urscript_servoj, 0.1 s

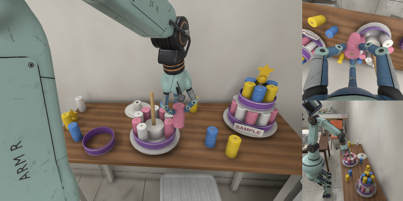R joints 26 -1 113 2 49 -94, 373 -191 229, 14 -12 -98, 38 92 -6, 36, tips 0 -26 146, 22 12 146, -23 13 146. Torso joints 251. Base. Camera -82 -164 559, 83 12 -55, 10 -99 -7
servoj([0.4543, -0.0090, 1.9731, 0.0280, 0.8604, -1.6398])
rq_move(191)
set_thumb([0.000, -0.026, 0.146])
set_index([0.022, 0.012, 0.146])
set_middle([-0.023, 0.013, 0.146])
set_torso([0.251])
set_base([0.000, 0.000, 0.0000])

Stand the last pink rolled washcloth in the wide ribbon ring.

servoj([0.3267, -0.0609, 2.0099, -0.0076, 0.8752, -1.5199])
rq_move(217)
set_thumb([0.000, -0.011, 0.140])
set_index([0.004, 0.002, 0.136])
set_middle([-0.004, 0.001, 0.137])
